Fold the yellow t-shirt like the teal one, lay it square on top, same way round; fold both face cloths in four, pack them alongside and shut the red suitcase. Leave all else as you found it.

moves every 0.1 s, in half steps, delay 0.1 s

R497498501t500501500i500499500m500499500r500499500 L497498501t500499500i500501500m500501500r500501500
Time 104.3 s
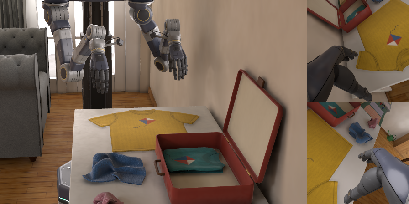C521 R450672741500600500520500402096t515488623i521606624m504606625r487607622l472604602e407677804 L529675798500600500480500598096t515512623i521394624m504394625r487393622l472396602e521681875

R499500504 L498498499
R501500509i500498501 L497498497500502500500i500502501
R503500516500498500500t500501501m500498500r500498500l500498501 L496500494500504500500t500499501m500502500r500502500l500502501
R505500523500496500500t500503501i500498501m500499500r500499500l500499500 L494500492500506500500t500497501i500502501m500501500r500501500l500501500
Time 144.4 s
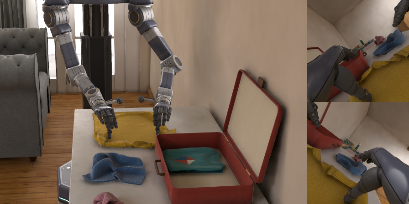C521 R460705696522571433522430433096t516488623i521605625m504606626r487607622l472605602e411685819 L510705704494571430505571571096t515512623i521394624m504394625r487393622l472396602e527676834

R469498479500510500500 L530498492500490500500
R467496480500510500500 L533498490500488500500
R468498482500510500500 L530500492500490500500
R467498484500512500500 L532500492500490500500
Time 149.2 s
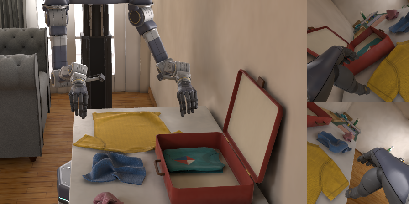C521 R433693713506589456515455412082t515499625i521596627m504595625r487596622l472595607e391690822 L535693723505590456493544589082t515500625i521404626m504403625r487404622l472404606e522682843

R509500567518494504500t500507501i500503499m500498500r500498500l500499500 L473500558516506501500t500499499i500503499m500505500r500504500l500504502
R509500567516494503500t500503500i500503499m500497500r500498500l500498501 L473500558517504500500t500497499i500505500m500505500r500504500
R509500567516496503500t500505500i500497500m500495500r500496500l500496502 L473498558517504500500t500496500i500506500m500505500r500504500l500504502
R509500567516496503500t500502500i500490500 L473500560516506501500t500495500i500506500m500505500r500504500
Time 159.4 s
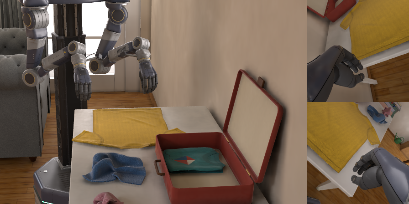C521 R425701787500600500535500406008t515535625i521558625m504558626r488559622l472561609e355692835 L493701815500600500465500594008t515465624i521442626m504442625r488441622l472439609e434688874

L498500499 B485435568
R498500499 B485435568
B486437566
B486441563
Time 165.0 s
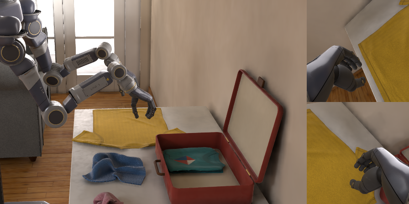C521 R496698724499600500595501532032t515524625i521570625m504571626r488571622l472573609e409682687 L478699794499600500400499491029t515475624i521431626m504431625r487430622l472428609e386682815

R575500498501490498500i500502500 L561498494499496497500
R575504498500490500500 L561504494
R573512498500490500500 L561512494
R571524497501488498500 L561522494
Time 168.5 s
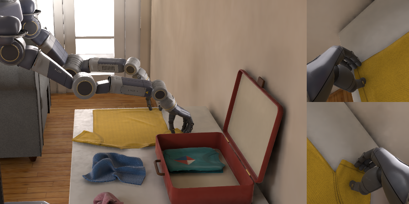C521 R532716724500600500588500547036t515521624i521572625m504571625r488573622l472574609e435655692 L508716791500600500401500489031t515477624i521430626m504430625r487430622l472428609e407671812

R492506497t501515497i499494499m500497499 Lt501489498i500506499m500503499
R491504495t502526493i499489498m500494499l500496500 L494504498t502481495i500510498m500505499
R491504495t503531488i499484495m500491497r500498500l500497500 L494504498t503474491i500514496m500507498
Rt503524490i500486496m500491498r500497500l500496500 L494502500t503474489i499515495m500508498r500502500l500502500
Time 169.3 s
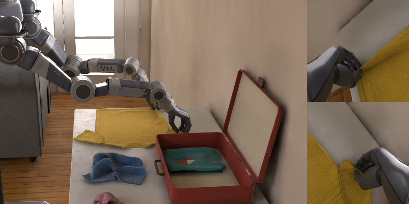C521 R530716723500600500588500547000t517547618i521561623m504560623r488563622l473564609e433658691 L507716791500600500401500489000t516454619i520440623m504441622r487439622l472437609e406672812

R492502497t501509497i499490497m500496499l500497500 L494500498t502487495i500513497m500504500r500503500
R492502497i500489497m500496499r500497500l500497500 Li500513496l500503500
R493502495t501512495i500487496m500495499r500497500l500497500 L494502500t502484493i500514495m501505499r500503500
R493502495t502513494i500486495m500495499 L494502500i499515495r500503500l500503500
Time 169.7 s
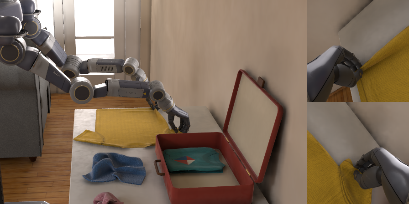C521 R530716723500600500588500547000t517547619i521561624m504559623r488559622l472560609e432659690 L506716791500600500401500489000t517454620i521441624m504442623r487442622l472440609e405672812

R492502497t502517491i499484494m500494498r500498500l500498500 L494502498t502482491i499516494m500506498
R492504497t502519490i499482494m500493498r500498500l500498500 L494502498t502481490i499517494m500506498r500502499l500502500
R492504497t502520489i499482493m500493497 Lt502478489i499518493m500506498l500502500
R491504495t503521488i499481492m501493497r500498500 L494502498t503477487i498519492m501507497r500501500
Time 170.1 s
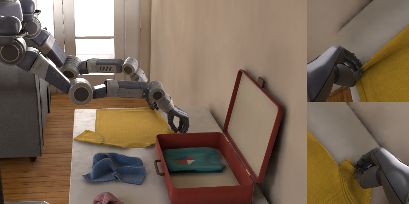C521 R529716723500600500588500547000t516548619i521560625m504557624r488556622l472558609e432661690 L506716791500600500401500489000t517454620i522442625m504444624r487445622l472443609e405673812

R491504495t503522488i498481492m501492497r500498500l500498500 L492504497t503476487i498520492r500501500l500502500
Lm500507497r500502500
Ri498480492 Lt504476486i500521491m500507497
Rt504522488m500492497r500499500 L498504499t503475486i499522491m500508497
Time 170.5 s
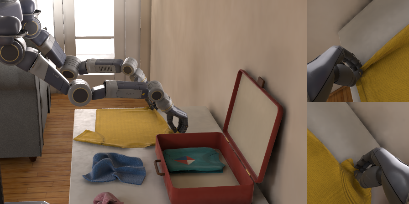C521 R528716723500600500588500547000t515549620i520560625m504556624r488554622l472556609e431662690 L505716791500600500401500489000t517454621i522442625m504444624r487447621l472445609e404673812

Rl500499500 Lr500501500l500501500
Rt504523487i500479491m500491496
Rm501491496r500499500
Lt505474486
Lm501507497
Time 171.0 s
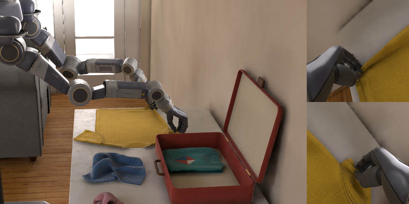C521 R528716723500600500588500547000t514549620i518560625m503556624r488553622l472555609e431662690 L505716791500600500401500489000t515454621i520442625m504445624r487448621l472446609e404673812

Lr500501500
Li500523490m501508496l500501500
Lt505474485
hold
R496498499500500500500 L498500499
R496490499501502498500 L498496499503500499500
R495478496501504496500 L498490499501500496500
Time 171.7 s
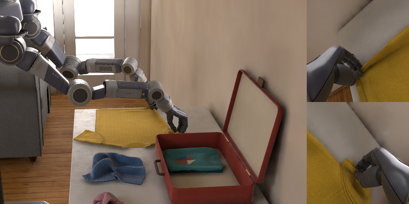C521 R528716723500600501588500547000t515549620i518560625m504556624r488552622l472555609e430663690 L505716791500600500401500489000t515453621i521442626m504445624r487449621l472447609e404673812

R492466497502504494500 L496482501500500494500
R490460499503506492500i502478491 L496478501501500492500
R488460498505506493500 L496480501501500492500
R486464497505506493500 L496482499501500492500
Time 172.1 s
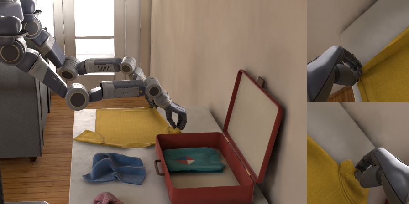C521 R527709722505600502590495544000t516549620i522559625m504556625r488552622l472555609e426667688 L505713791505600501401505489000t515453621i521442626m504445624r487449621l472447609e402675813

R484466499503508492500t503523487r500499500l500499500 L496482499501500492500
R479468499503510491500m500491496 L494486500501500490500e487506506
R475468498505510487500 L489488500503500486500
R469470498505512487500 L487488500503500486500
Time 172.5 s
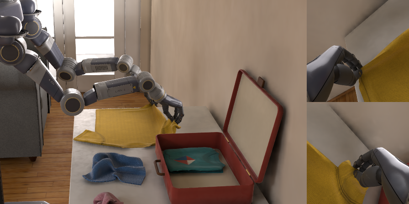C521 R524702722512599505592487537000t518550620i525558625m504555624r488552622l472554609e420674688 L504709791512599501401512489000t515453621i521442626m505445624r487449621l472447609e398677813

R463470496505512487500t502523486m501492496r500499500l501499500 L485488499503500486500
R461472497505512487500 L484490499501500485500
R459476496505514487500 L484492499501500485500
R458482498505514487500m501492496 L484492499503500484500
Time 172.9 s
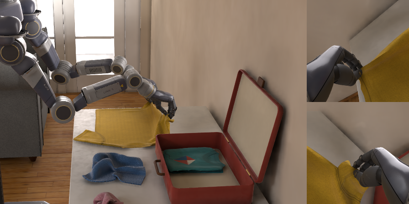C521 R516695722523597506593476528000t518550620i525558625m504554624r488551622l473553609e410681687 L502707791523597502403523489000t515453621i521442626m505445624r487449621l472447609e391681812

R459486496505512485500 L482494498503500484500
R459492496503512484500 L482498498501500485500
R459498496503512486500 L484500499501500485500
R459504496503512486500 L484502499501500484500
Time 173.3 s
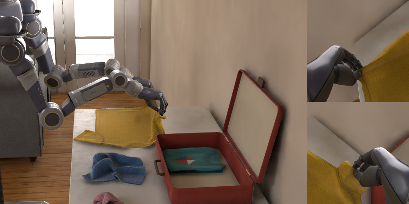C521 R508693721535594507592465518000t518550620i525558625m504554624r488551622l473553609e398687686 L499706791534594504407534490000t515453621i521442626m505445624r487449621l472447609e382686808

R459510496501514484500 L482504496501500484500
R457514496501514484500 L480504497503500484500
R457516496501514484500 L480504497504500482500
R459518496501514484500 L482506498502500482500
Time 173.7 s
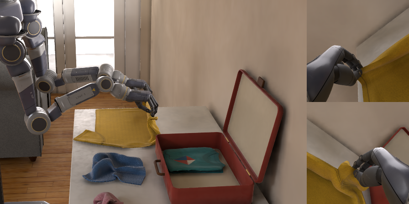C521 R500695720545589504589455509000t518550620i525558625m504554624r488551622l473553609e388690685 L496707791544590505411544490000t515453621i521442626m505445624r487449621l472447609e375689803

R461520497501512484500 L482508498501500484500
R463522496501512484500 L484506499501500484500
R465522496501512485500 L484506499501500485500m500509496
R469524498501510485500 L484508499503500486500
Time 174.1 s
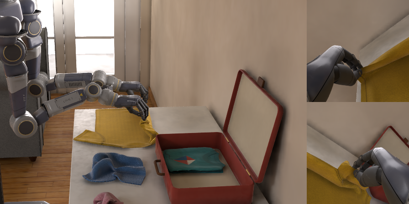C521 R491699719557582500582443499000t518550620i525558625m504554624r488551622l473553609e373692681 L492708790557582506418557491000t515453621i521442626m505445624r487449621l472447609e364692793

R469528498498510487500 L485508499503500486500
R471530498498510487500 L485510499502500488500
R473530497500508487500 L485512499502498488500
R476530496500508489500 L487510500500498487500
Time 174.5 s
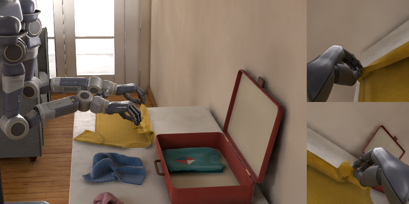C521 R485705719565576495576435494000t518550620i525558625m504553624r488551622l473553609e367692677 L490710790564576508424565492000t515453621i520442626m504445624r487449621l472447609e359692786

R480526497500508489500 L489508496500500489500
R485520499501506492500 L490506499500500494500
R490514499500504494500 L494504500501500496500
R494506500 Lr500501500
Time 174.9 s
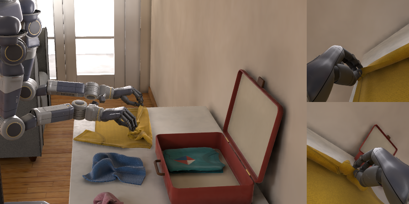C521 R482711718570571492571430490000t518550620i525558625m504553624r488551622l473553609e365692676 L488712790569572508429570492000t515453621i520441626m504445624r487449621l472447609e356692783

L498500499501500498500
hold
hold
hold
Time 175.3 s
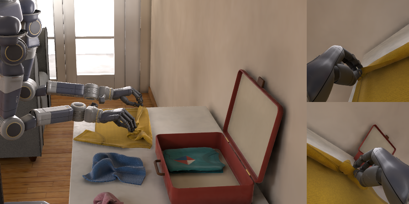C521 R481711718570571491570429490000t518550620i525558625m504553624r488551622l473553609e365692676 L488712790570571508429570492000t515453621i521441626m504445624r487450621l472447609e356692783

hold
R500500500
R503500499 Ll501501500
R501500498
hold
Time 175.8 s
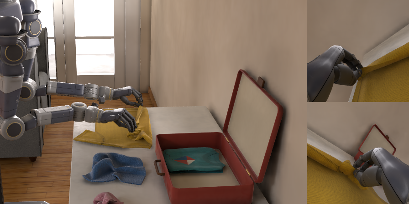C521 R482711718570571491570429490000t518550620i525558625m504553624r488551622l473553609e365692676 L488712790570571508429570492000t515453621i521441626m504445624r487450621l473448609e356692783

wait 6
R500496500
R503492499 L500496500
R506488500 L502494501
R509486499 L504494501
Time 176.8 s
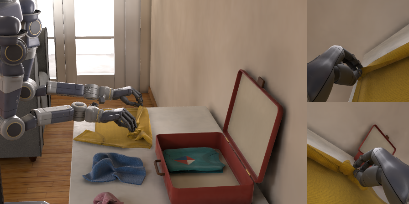C521 R482711718570571491570429490000t518550620i525558625m504553624r488551622l473553609e365692676 L488712790570571508429570492000t515453621i521441626m504445624r487450621l473448609e356692783

R513486498 L504494501
R513488498 L504494501
R513494498 L506496502
R513498498 L506498502
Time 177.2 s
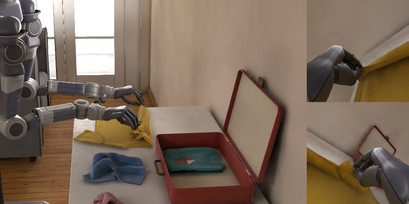C521 R485708718570571491570429490000t518550620i525558625m504553624r488551622l473553609e368692678 L489711790570571508429570492000t515453621i521441626m504445624r487450621l473448609e358692785

R515502499 L506500500
R515504499 L506500502
R513508498 L504502501
R511510498 L504502501
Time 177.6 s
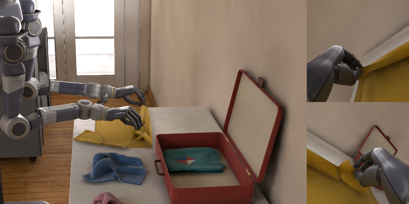C521 R489709718570571491570429490000t518550620i525558625m504553624r488551622l473553609e370692679 L491711791570571508429570492000t515453621i521441626m504445624r487450621l473448609e359692787

R509508499 L502502501
R504506499 L502502501
hold
hold
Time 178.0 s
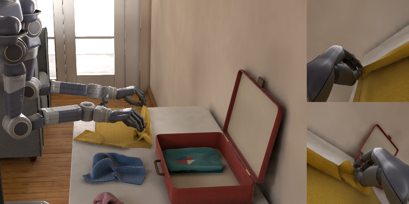C521 R491711718570571491570429490000t518550620i526558625m504553624r488551622l473553609e371692679 L492712791570571508429570492000t515453621i521441626m504445624r487450621l473448609e360692788

hold
hold
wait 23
R502494501501498503500
R506486500501496504500
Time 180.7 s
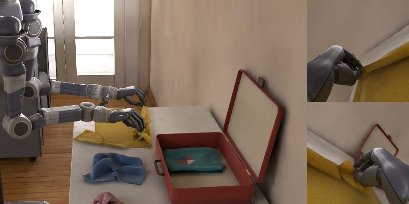C521 R491711718570571492571430490000t518550620i526558625m504553624r488551622l473553609e371692680 L492712791570571508429570492000t515453621i521441626m504445624r487450621l473448609e360692788

R513478500501496504500
R516474501500494506500
R521468501501492509500
R525468500500490511500
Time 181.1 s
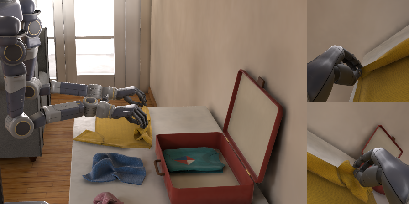C521 R495705718566575495575434494000t518550620i526558625m504553624r488551622l473553609e374692681 L492712791570571508429570492000t515453621i521441626m504445624r487450621l473448609e360692788

R527470501500490511500
R527474503500490511500
R527478503501490509500
R529484502500490511500
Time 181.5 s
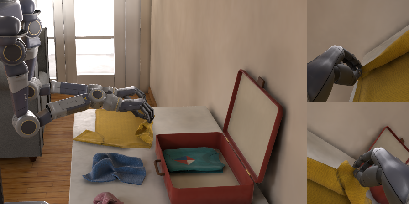C521 R500700719561580500580439499000t518550620i526558625m504553624r488551622l473553609e379692683 L492712791570571508429570492000t515453621i521441626m504445624r487450621l473448609e360692788

R531492502498490512500
R531496502498488512500
R530498504498486512500
R533498503498486512500
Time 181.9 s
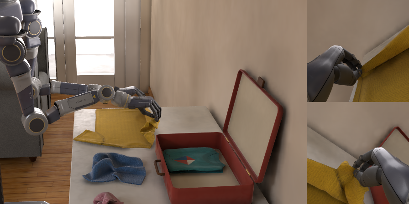C521 R508699720552585504585448507000t517550620i526558625m504554624r488551622l473553609e390690685 L492712791570571508429570492000t515453621i521441626m504445624r487450621l473448609e360692788

R535498504497486514500
R537498504497486514500
R537500504499486515500
R537500504500486513500 Lt504474485
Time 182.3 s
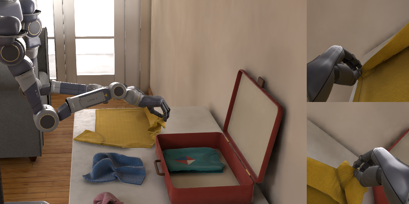C521 R516700721542591508589458518000t517550620i526558625m504554624r488551622l473553609e401686685 L492712791570571508429570492000t515453621i521441626m504445624r487450621l473448609e360692788

R533500503499488510500
R528500504499490510500
R523500502499492508500 L497498501
R515500501499494504500
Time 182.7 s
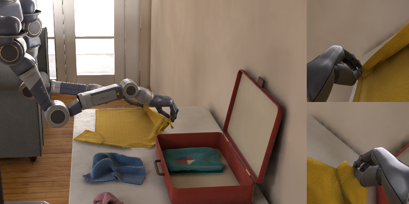C521 R523700722534594510590465525000t517550620i526557625m504554624r488551622l473553609e411681685 L492712791570571508429570492000t515453621i521441626m504445624r487450621l473448609e360692788

R506500500499498502500
hold
hold
hold
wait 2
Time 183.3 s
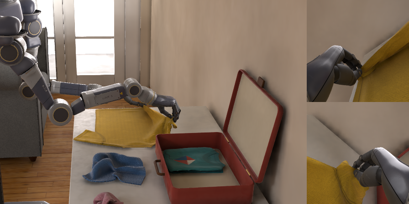C521 R524701722533594510590466526000t517551620i526557625m504554624r488551622l473553609e412680685 L492712791570571508429570492000t515453621i521441626m504445624r487450621l473448609e360692788

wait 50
R494500498501502498500
R488502498500504494500
R482506498501506490500
R476508496502508488500
